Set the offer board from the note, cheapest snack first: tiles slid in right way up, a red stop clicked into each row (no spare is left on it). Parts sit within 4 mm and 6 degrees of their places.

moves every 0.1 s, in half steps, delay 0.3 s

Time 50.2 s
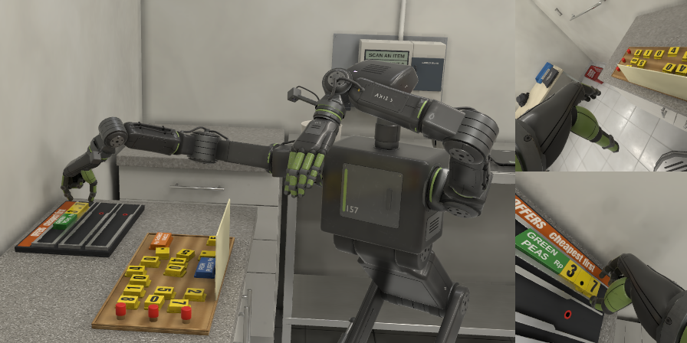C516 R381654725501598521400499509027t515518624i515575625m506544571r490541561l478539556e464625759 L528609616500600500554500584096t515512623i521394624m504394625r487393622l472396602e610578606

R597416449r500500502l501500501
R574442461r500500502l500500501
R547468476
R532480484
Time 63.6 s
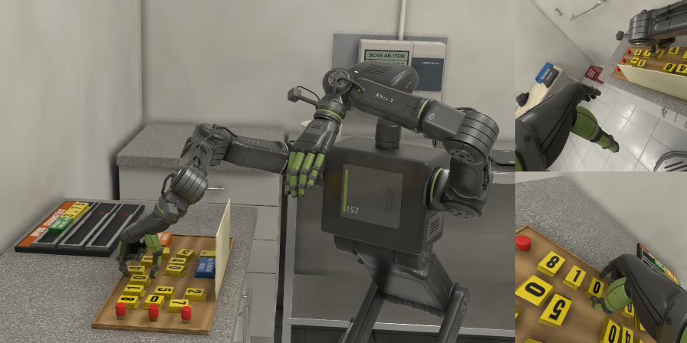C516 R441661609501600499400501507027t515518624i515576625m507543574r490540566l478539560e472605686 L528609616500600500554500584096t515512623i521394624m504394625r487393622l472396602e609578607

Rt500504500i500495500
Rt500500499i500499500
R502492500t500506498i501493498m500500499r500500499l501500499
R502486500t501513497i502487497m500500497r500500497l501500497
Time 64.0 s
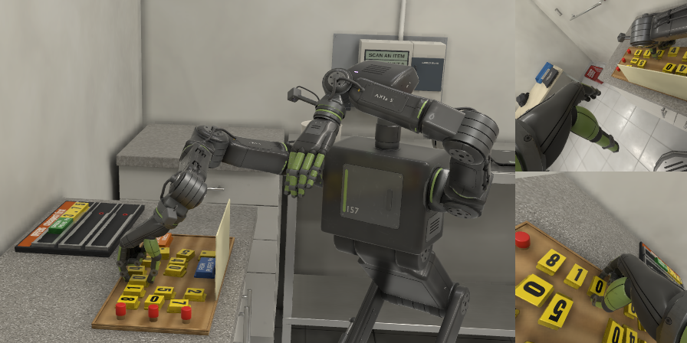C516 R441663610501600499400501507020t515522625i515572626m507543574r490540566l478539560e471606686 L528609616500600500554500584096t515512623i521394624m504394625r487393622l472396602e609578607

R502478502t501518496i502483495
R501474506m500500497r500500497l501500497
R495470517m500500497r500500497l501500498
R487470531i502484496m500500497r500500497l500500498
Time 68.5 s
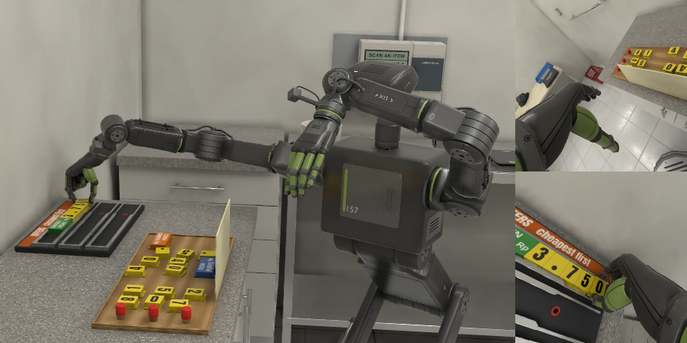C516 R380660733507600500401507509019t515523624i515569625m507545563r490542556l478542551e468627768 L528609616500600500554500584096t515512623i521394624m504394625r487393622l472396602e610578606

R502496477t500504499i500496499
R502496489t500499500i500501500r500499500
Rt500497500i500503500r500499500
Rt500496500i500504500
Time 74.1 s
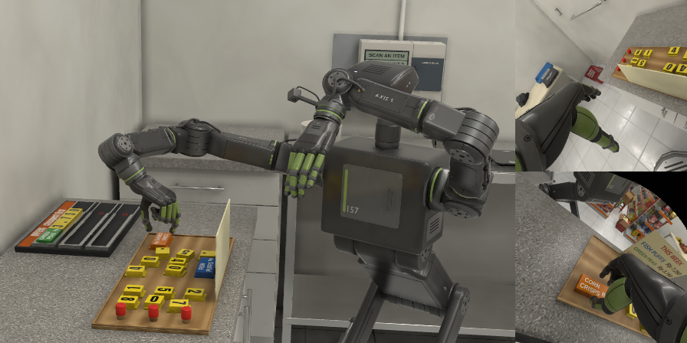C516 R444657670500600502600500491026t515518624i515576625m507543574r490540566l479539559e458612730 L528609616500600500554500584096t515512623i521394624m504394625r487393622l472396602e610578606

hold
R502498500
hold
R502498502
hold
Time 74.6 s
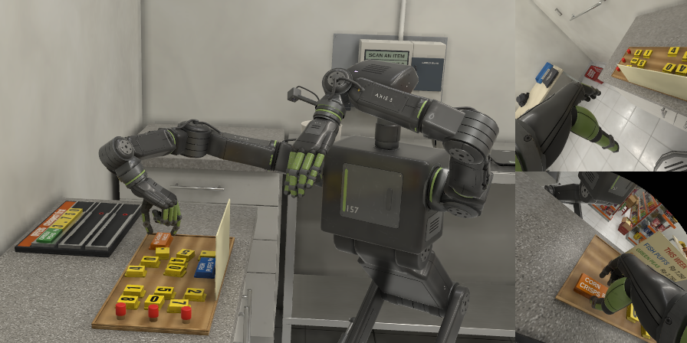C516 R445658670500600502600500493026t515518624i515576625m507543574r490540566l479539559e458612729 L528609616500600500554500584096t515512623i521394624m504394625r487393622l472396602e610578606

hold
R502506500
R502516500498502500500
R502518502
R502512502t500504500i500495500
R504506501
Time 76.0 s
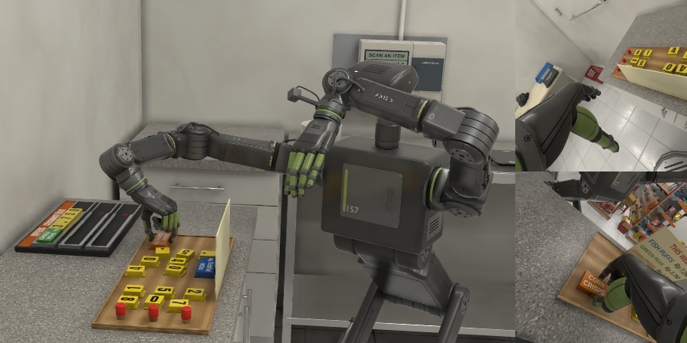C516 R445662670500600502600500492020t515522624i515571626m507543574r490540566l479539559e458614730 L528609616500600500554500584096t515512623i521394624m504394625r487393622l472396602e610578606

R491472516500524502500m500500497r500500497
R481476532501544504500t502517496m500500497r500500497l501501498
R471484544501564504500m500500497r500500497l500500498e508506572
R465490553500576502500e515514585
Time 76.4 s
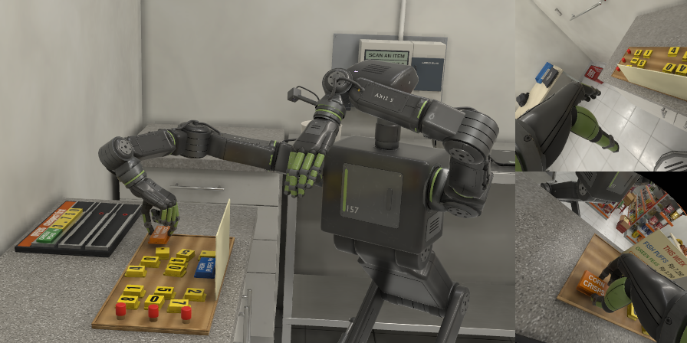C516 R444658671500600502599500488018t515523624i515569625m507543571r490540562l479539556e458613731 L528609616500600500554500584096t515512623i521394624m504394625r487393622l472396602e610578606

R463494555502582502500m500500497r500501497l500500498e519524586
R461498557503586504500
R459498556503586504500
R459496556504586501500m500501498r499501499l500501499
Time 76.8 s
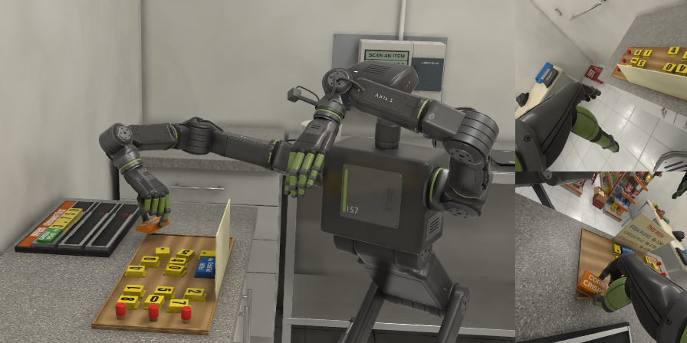C516 R437654679499600503584503446018t515523624i515569625m507543567r491540559l479539554e460615746 L528609616500600500554500584096t515512623i521394624m504394625r487393622l472396602e610578606

R459496556504586501500
R457496558504586501500
R457496558504586501500m500501499r500502499l500501499
R457498556504586499500
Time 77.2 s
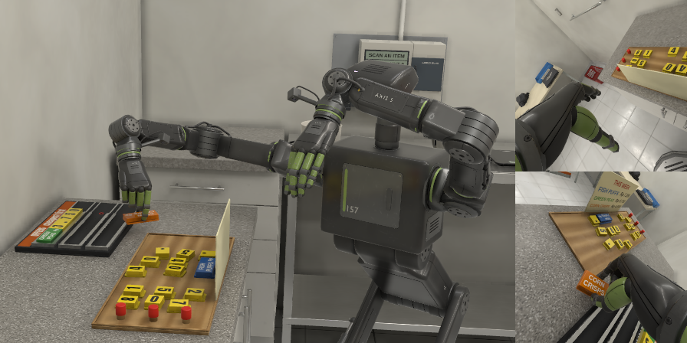C516 R428654692499600506534506406018t515523624i515569625m507544564r490541557l479540552e466623763 L528609616500600500554500584096t515512623i521394624m504394625r487393622l472396602e610578606

R457498556504586499500e518526521
R457498556504586499500
R455496557504586497500
R455498559503586495500
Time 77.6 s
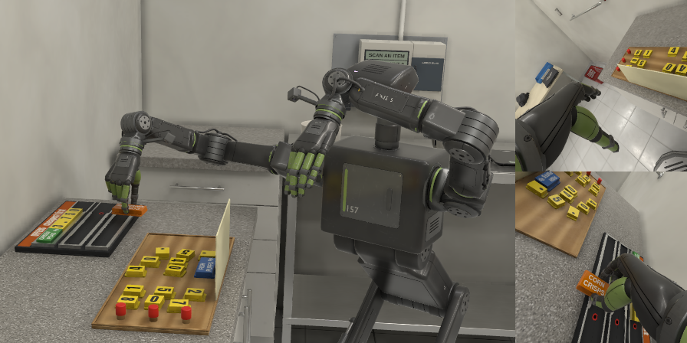C516 R418654705504600508469509405019t515523624i515569625m507545563r490543556l478541551e471630773 L528609616500600500554500584096t515512623i521394624m504394625r487393622l472396602e610578606

R455498559504586497500
R457500556504582497500
R462502551503576495500
R471506542501560496500
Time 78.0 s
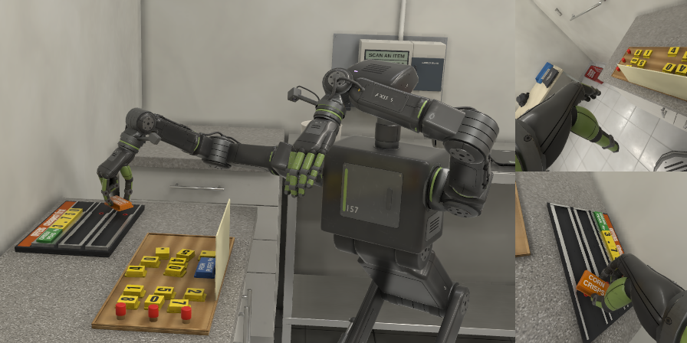C516 R407654718510599506417512445019t515523624i515569625m507545563r490543556l478541551e474633775 L528609616500600500554500584096t515512623i521394624m504394625r487393622l472396602e610578606

R480506528502542498500
R491506516502524500500
R497504505502510500500
R502504500
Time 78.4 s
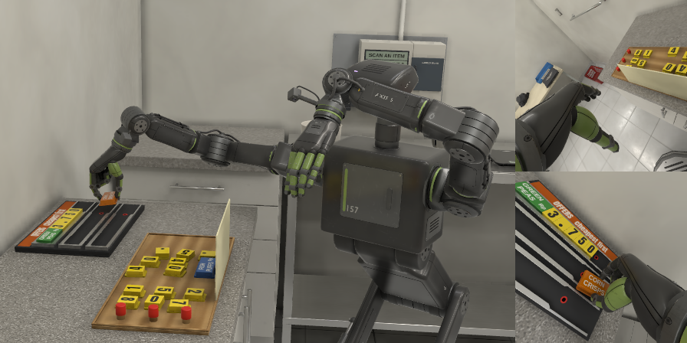C516 R399655729514599500401514497019t515523624i515569625m507545563r490543556l478541551e472631774 L528609616500600500554500584096t515512623i521394624m504394625r487393622l472396602e610578606

R504502499
hold
R502498500
hold
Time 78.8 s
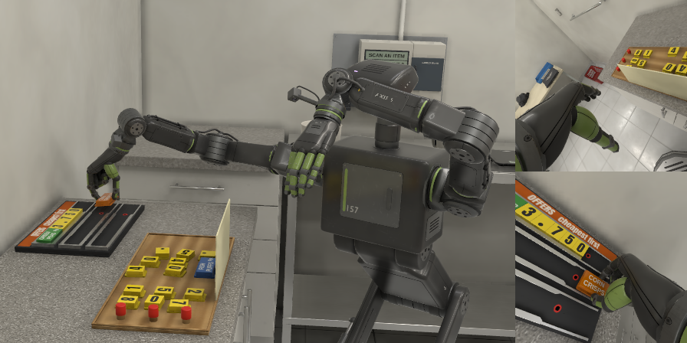C516 R397656731515599499401515509019t515523624i515569625m507545563r490543556l478541551e472630773 L528609616500600500554500584096t515512623i521394624m504394625r487393622l472396602e610578606

hold
R502504498498500502500
R501510496498498502500e502512500
R502508498
R502502498
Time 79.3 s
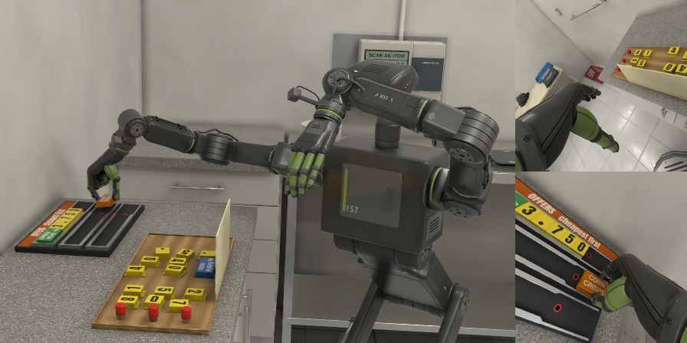C516 R397657731514599499401514508019t515523624i515569625m507545563r490543556l478541551e472630774 L528609616500600500554500584096t515512623i521394624m504394625r487393622l472396602e610578606

R497502496
R495500493501500504500
R500500490501500516500
R508500488501500528500
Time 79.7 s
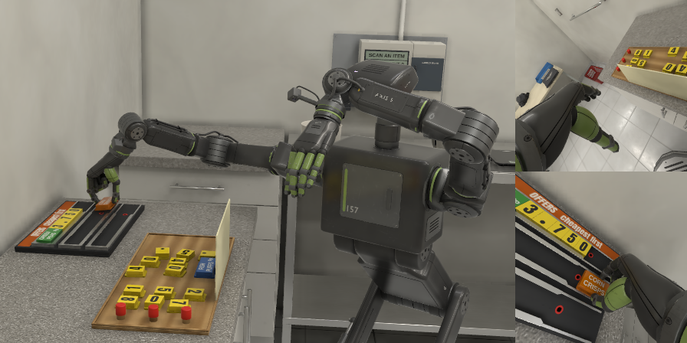C516 R397659730514599498401514508019t515523624i515569625m507545563r490543556l478541551e472632774 L528609616500600500554500584096t515512623i521394624m504394625r487393622l472396602e610578606

R508500486501500520500
R506498487t501514497i502489498
R502498489500500502500t500505499i500496499
R503498493t500499500i500501500
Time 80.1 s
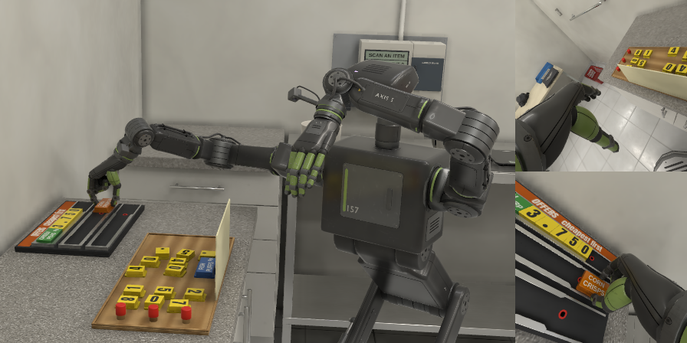C516 R397660728501600499400501507019t515523624i515568625m507545563r490543556l478541551e474634776 L528608616500600500554500584096t515512623i521394624m504394625r487393622l472396602e610578606

R504496497t500496500i500503500
Rt500495500i500504500
hold
Rt500498500m500499504r500499502l500499502
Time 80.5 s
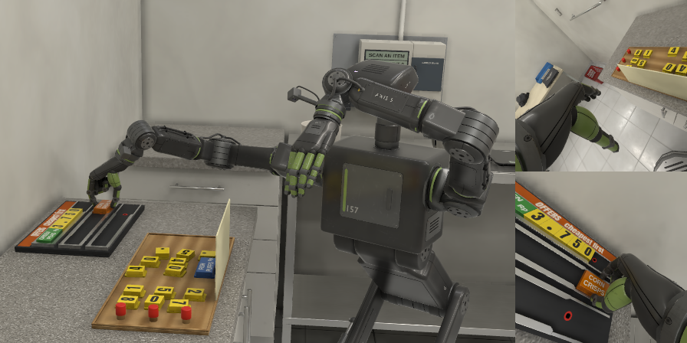C516 R397660726499600499400499508021t515522624i515571625m507545563r490543556l478541551e475634776 L528609616500600500554500584096t515512623i521394624m504394625r487393622l472396602e610578606

Ri500502500m500499506r500498506l500498505
R502492500m500500506r500499504
R504486497500498500500m499500506r500497504
R507478493500494500500m499499505r500498504l501500502
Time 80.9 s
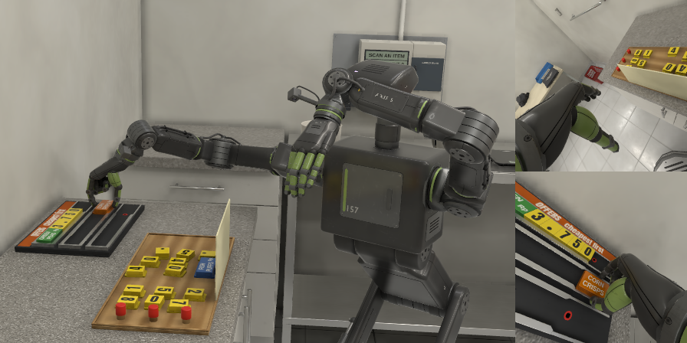C516 R397660726499600499400500507026t515518624i515574625m507544565r490542557l478541552e475634776 L528609616500600500554500584096t515512623i521394624m504394625r487393622l472396602e610578606

R511474484500486500500m500499504
R524478465500466500500m500500502l501500502
R539484444500446500500r500501502l500500502
R550490428500428500500m500500501
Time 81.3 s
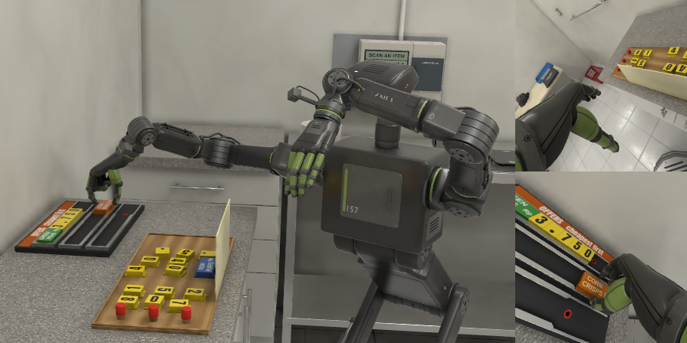C516 R397657725500600499400500504027t515518624i515576625m506544572r490539563l478539556e474633776 L528609616500600500554500584096t515512623i521394624m504394625r487393622l472396602e610578606

R559496417500418500500l500500502
R562498412498412498500
R562498410498410498500
R561498408500410500500
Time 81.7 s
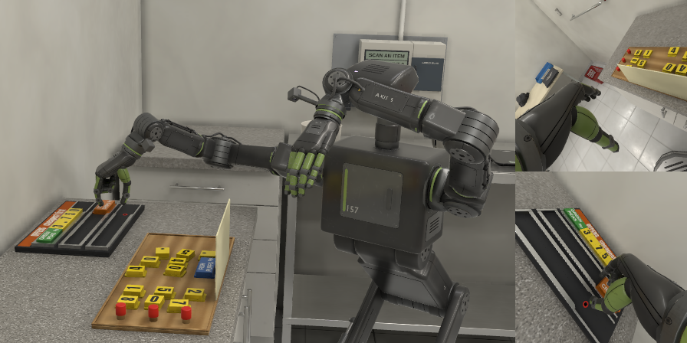C516 R406654712500600500408500460027t515518624i515576625m506543574r490540566l479539558e475634776 L528608616500600500554500584096t515512623i521394624m504394625r487393622l472396602e610578606

R564498410500412500500
R564496410500412498500
R562498410500410498500
R562498410498410498500e465452425
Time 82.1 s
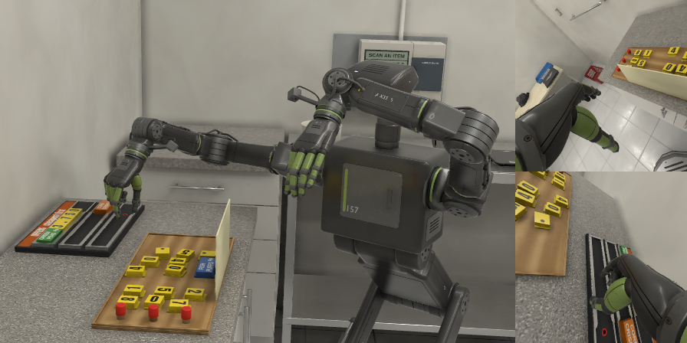C516 R420655693501600501454501411027t515518624i515576625m506543574r490540566l479539560e472630773 L528608616500600500554500584096t515512623i521394624m504394625r487393622l472396602e610578606

R562498410498410500500e467448416
R562496412498410500500
R562500412500412500500
R562498410500412500500
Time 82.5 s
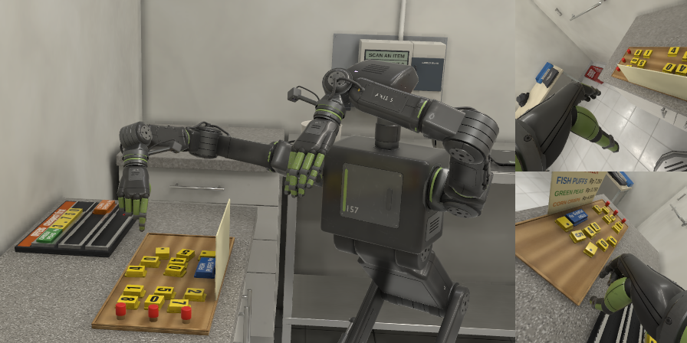C516 R434655673502600502521501402027t515518624i515576625m506543574r490540566l479539560e464621760 L528609616500600500554500584096t515512623i521394624m504394625r487393622l472396602e610578606

R562498412500412500500
R559500417500414500500e506484357
R555502421498420500500e518488361
R544504438498438500500e523498388
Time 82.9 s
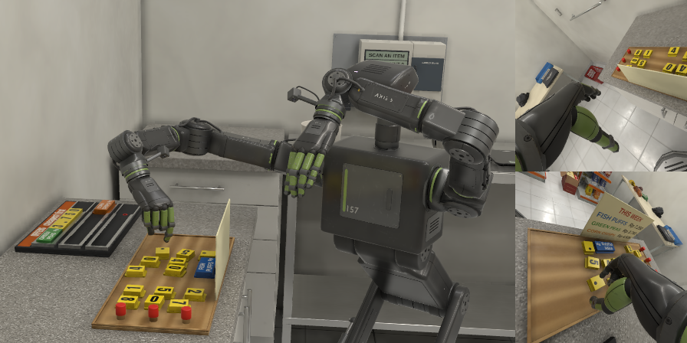C516 R447655653501600503578501437027t515518624i515576625m506543574r490540566l479539560e458612734 L528609616500600500554500584096t515512623i521394624m504394625r487393622l472396602e610578606

R531506458500456500500e522504417
R517506479500476500500
R509506492
R504504499500498502500
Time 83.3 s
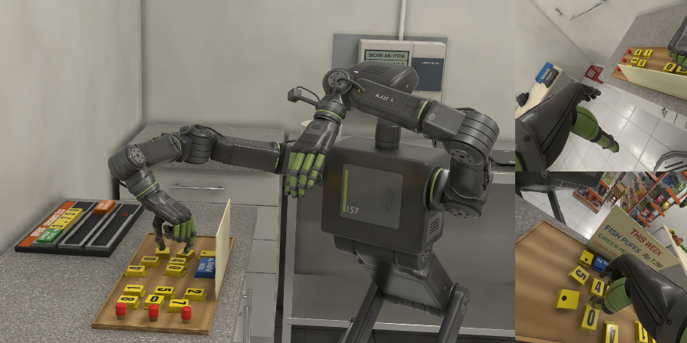C516 R457656638500600503599500486027t515518624i515576625m506543574r490540566l479539560e461610705 L528609616500600500554500584096t515512623i521394624m504394625r487393622l472396602e610578607

R502502502
hold
hold
hold
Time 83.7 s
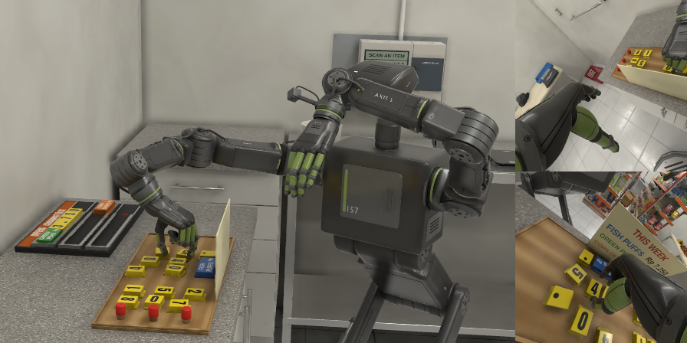C516 R459658636500600503600500494027t515518624i515576625m506543574r490540566l479539560e463611699 L528609616500600500554500584096t515512623i521394624m504394625r487393622l472396602e609578607

hold
R502506502498502500500
R503516504
R503516504
R504512499498500500500t500505500i500496500
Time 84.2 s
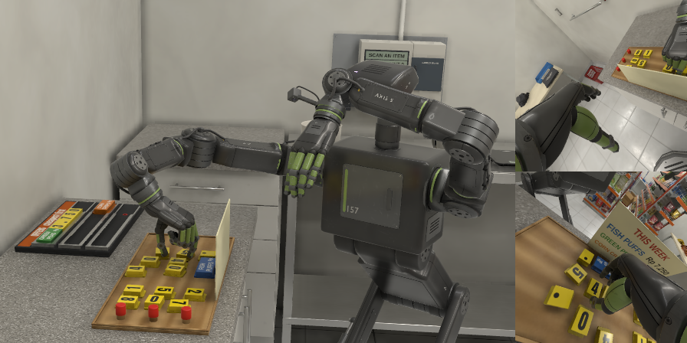C516 R458658636500600503600500494027t515518624i515576625m506543574r490540566l479539560e463611699 L528609616500600500554500584096t515512623i521394624m504394625r487393622l472396602e609578607

R504508499
Ri500496500
Rt500504500i500496500
Ri500496500
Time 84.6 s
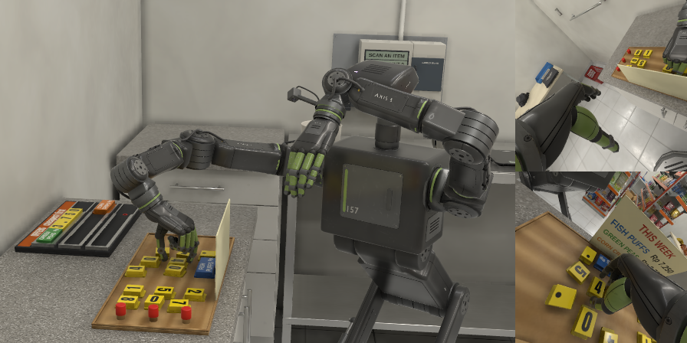C516 R458661636500600502600500493027t515518624i515576625m506543574r490540566l479539560e462613701 L528609616500600500554500584096t515512623i521394624m504394625r487393622l472396602e609578607

R502492502t500499500i500499500
R502486502t500506499i501494499m500500499r500500499l500500499
R502478502t501513497i502487497m500500497r500500497l500500497
R501474504500502500500t501517496i502484496l501500497
R496472513500512500500m500500497r500500497
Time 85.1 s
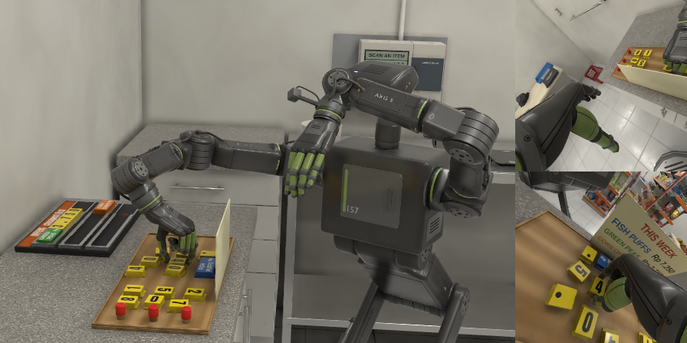C516 R459662636500600502600500493020t515522624i515571625m506543574r490540566l479539560e462613701 L528609616500600500554500584096t515512623i521394624m504394625r487393622l472396602e609578607

R487472529500526500500t501517496i502483496m500500497r500500497l501501498
R473476555500544502500m500500497l501500498e483486586
R463484578501562504500m500500497r500500497l500500498e480494621
R455490591501576504500t502517496m500500497l500500498e488506640
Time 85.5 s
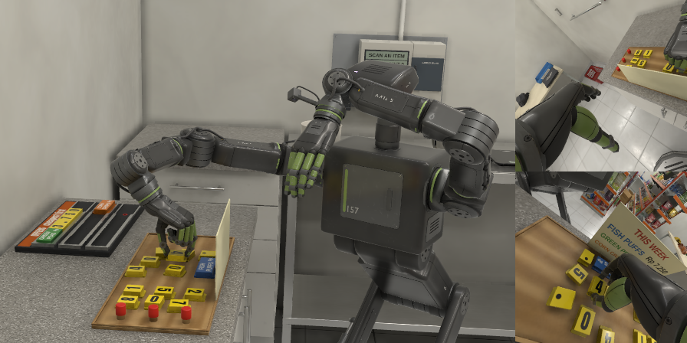C516 R458658637500600502600500491018t515524624i515570625m506543571r490540563l479539557e462611703 L528609616500600500554500584096t515512623i521394624m504394625r487393622l472396602e609578607

R450494598502584502500m500500497r500501497l500500498e501520644
R448498600502586502500e514530640
R446498601505586503500m500501497l500501498e524538626
R446496599504586501500r499501498e529546609
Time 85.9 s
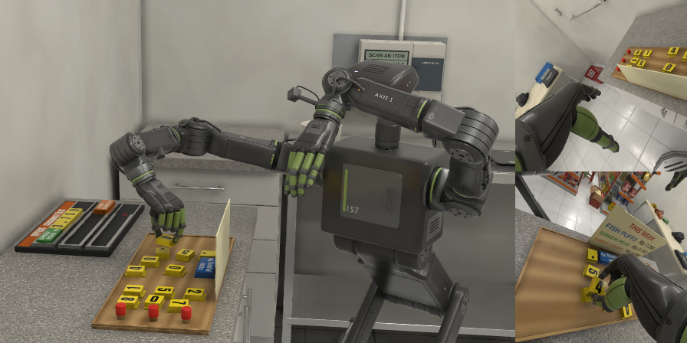C516 R451654650498600503589503454017t515524624i515569625m506544567r491540560l479540554e458610728 L528608616500600500554500584096t515512623i521394624m504394625r487393622l472396602e609578607

R446498599504586501500
R446498599504586501500
R446498601504586499500r500502499l500501499
R444496601504586499500
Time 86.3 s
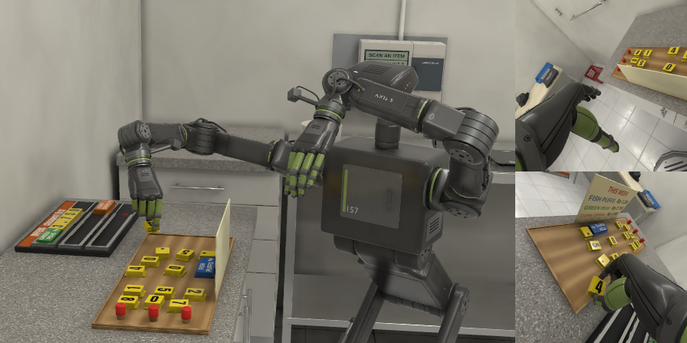C516 R437654675499600506534506406018t515524624i515569625m507544563r490541557l479541552e463618757 L528609616500600500554500584096t515512623i521394624m504394625r487393622l472396602e610578606

R442496601506586499500
R442496601506586497500e523532526
R444498601506586497500e515528516
R442498601506586497500
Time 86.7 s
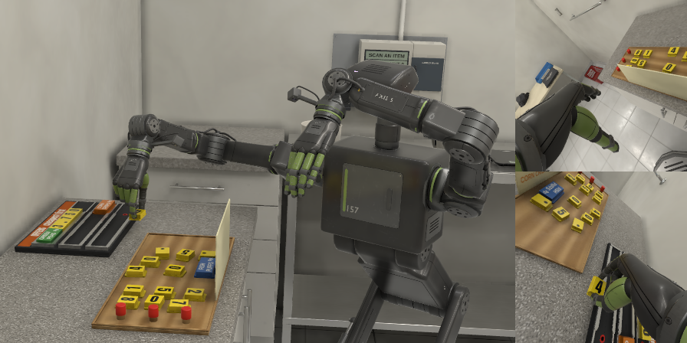C516 R424654697503600507469508405018t515524624i515569625m507545563r490543556l478542551e471630772 L528609616500600500554500584096t515512623i521394624m504394625r487393622l472396602e610578606

R442498601506586497500
R446498597504584497500
R449502592504578497500
R460504572504560497500
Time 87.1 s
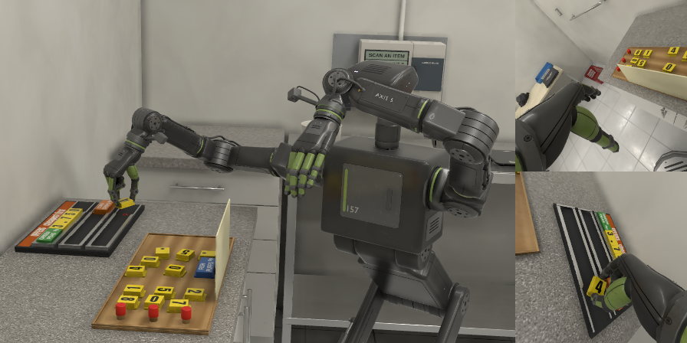C516 R411654720510599506418511445018t515524624i515569625m507545563r490543555l478542551e475636777 L528609616500600500554500584096t515512623i521394624m504394625r487393622l472396602e610579606

R474506549504542497500
R486506525502524498500
R495506509
R500504500
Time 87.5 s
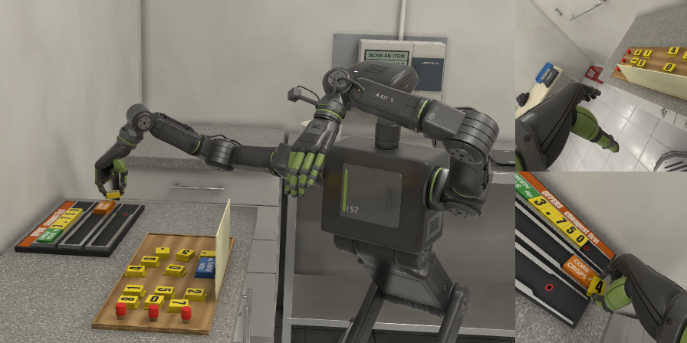C516 R401654738513599500401513493018t515524624i515569625m507545563r490543555l478542551e476635777 L528608616500600500554500584096t515512623i521394624m504394625r487393622l472396602e610578606

R502502500502500502500
hold
hold
R502498498
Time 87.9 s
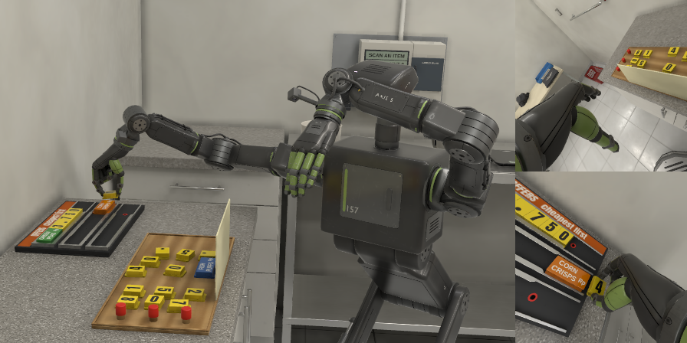C516 R398656743514599499401515508018t515524624i515569625m507545563r490543555l478542551e475635777 L528609616500600500554500584096t515512623i521394624m504394625r487393622l472396602e610578606

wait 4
R503502495498500500500
R502506489
R501506482498500498500
R499504472
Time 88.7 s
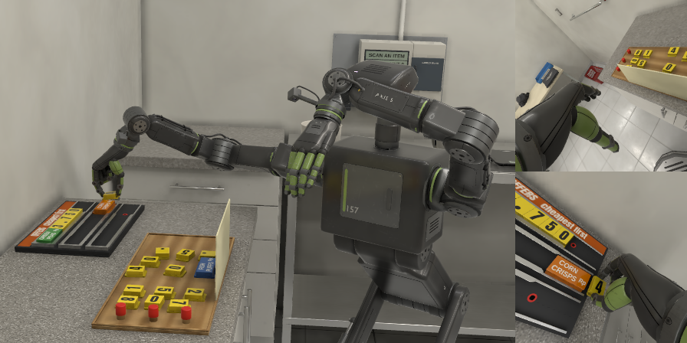C516 R398657743514599500401514509018t515524624i515569625m507545563r490543555l478542551e476635777 L528608616500600500554500584096t515512623i521394624m504394625r487393622l472396602e610578606

R500504467
R500504467
R496500476
R493498485501500504500
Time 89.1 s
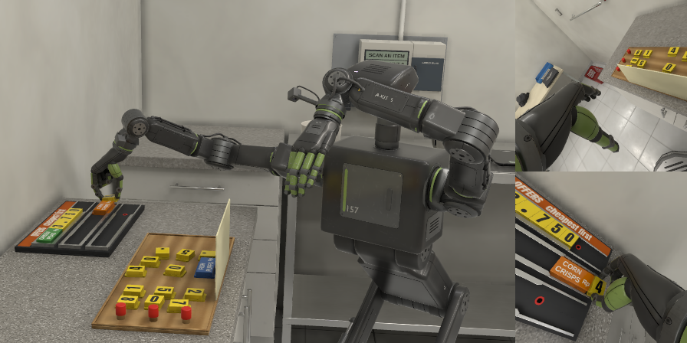C516 R397658739515599498401515508018t515524624i515569625m507545563r490543555l478542551e475634777 L528608616500600500554500584096t515512623i521394624m504394625r487393622l472396602e610578606

R499500484501500516500e507514507
R508502476501500528500e515526516
R507502468501500520500
R504500463t502513497i501488497
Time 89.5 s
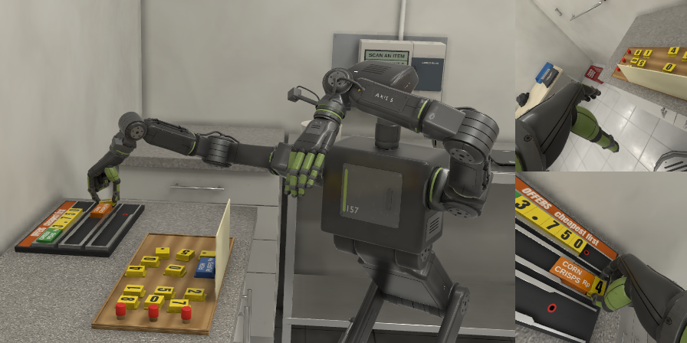C516 R396659733514599498401514508018t515524624i515569625m507545563r490543555l478542551e473632775 L528609616500600500554500584096t515512623i521394624m504394625r487393622l472396602e610578606

R502498467500500502500t500504499i500496499
R503498481t500499500i500501500
R503498491t500497500i501503500
Rt500495500i501504500
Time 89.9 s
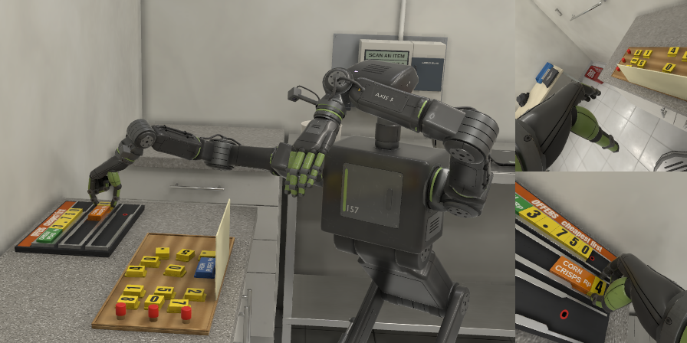C516 R397660727501600499400501508018t515523624i515569625m507545563r490543555l478542551e474634776 L528608616500600500554500584096t515512623i521394624m504394625r487393622l472396602e610578606

Rt500495500i500505500m500499505r500498504l500499504
Rt500497500i500505500m500500506l500499503
R502496502m500500506r500498507l501498505
R502490500i500501500m500500506r500500504l500499502
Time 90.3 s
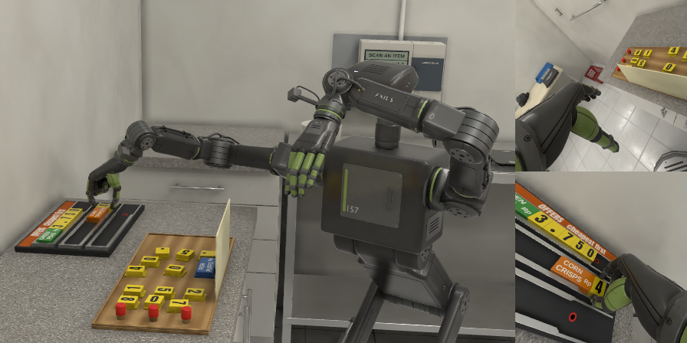C516 R397660724500600499400500508023t515520624i515572625m507545563r490543555l478542551e474633775 L528609616500600500554500584096t515512623i521394624m504394625r487393622l472396602e610578606

R502484498i500499500m500499505r500500502l500500502
R507480493500496500500r500500502l500500502
R514476485500490500500
R526478465500476500500r500500502
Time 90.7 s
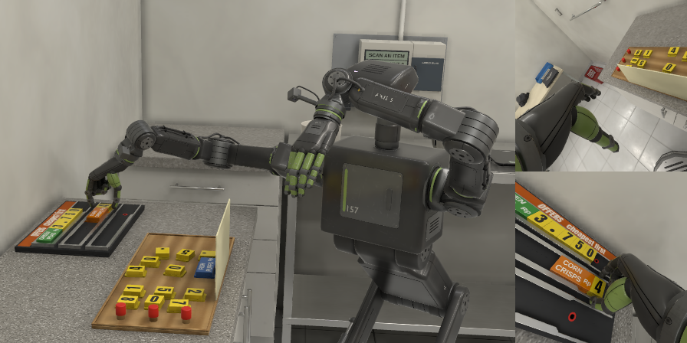C516 R397660725500600499400500508028t515517624i515577625m507544571r490541562l478540556e474633775 L528609616500600500554500584096t515512623i521394624m504394625r487393622l472396602e610578606

R541482442500462500500r500500502l500500502
R554490424500450500500
R562496412500440500500l501500501
R563498408500436500500
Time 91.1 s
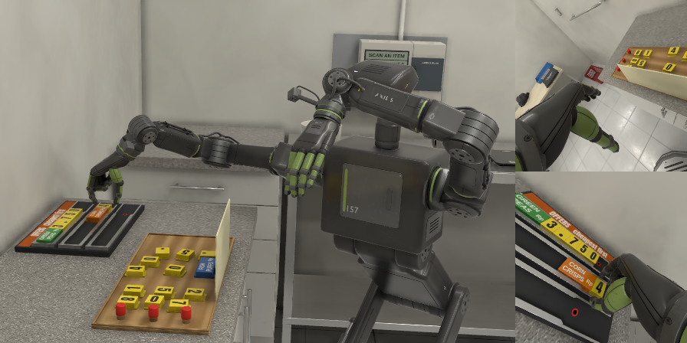C516 R399656722500600499400500502027t515517624i515576625m506543574r490541564l478540557e473633775 L528609616500600500554500584096t515512623i521394624m504394625r487393622l472396602e610578606

R565496406500436500500l501499501
R567496405500436500500
R567498405498436498500
R567498405498438498500
